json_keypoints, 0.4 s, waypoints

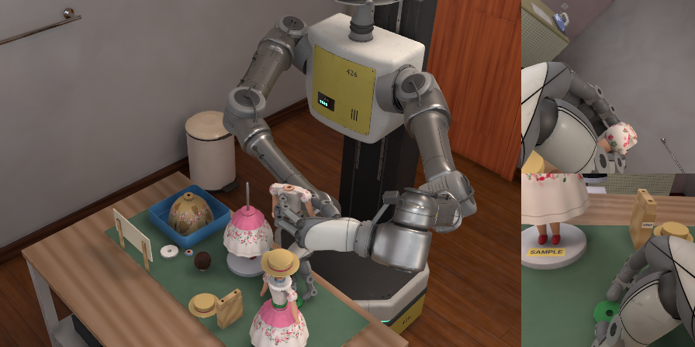R 628 300 16, 22 45 -87, 91 -42 1, 14, tips 16 29 122, 18 71 122, 7 47 77, -11 43 69. L 724 363 424, -30 -95 -7, -95 30 -1, 24, tips 15 -28 134, 26 -68 135, 7 -70 135, -11 -47 60. Base. Camera 1463 1016 1239, -56 -56 -61, -70 71 -1
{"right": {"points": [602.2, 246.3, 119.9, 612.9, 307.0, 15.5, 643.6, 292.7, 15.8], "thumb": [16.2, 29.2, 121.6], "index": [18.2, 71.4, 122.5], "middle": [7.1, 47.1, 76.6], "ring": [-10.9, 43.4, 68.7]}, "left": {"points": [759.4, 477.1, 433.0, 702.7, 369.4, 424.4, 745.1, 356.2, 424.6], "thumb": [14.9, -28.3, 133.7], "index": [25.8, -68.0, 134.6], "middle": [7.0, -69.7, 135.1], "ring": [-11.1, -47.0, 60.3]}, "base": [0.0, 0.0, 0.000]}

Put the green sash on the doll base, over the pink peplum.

{"right": {"points": [602.5, 246.4, 124.2, 619.5, 304.2, 19.9, 637.6, 295.7, 20.1], "thumb": [16.2, 36.2, 120.8], "index": [18.2, 65.0, 121.2], "middle": [7.1, 47.1, 72.5], "ring": [-10.8, 44.4, 63.6]}, "left": {"points": [759.3, 477.3, 433.1, 709.9, 367.2, 424.4, 737.8, 358.6, 424.6], "thumb": [7.9, -46.3, 128.7], "index": [25.2, -63.8, 133.5], "middle": [6.5, -58.5, 130.3], "ring": [-11.1, -46.4, 60.2]}, "base": [0.0, 0.1, 0.000]}
